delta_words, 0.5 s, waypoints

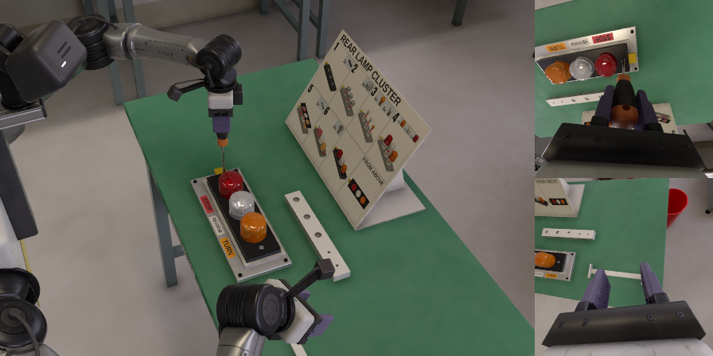R 83 918 615, 57 69 44, 61 0 -79, 48. L -91 947 1141, 0 100 0, -4 0 100, 31. Base. Camera 1979, 1 70 71, 100 -1 0

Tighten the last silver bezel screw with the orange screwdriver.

R right 0 L up 3 ccw 42 close 31 B500500500
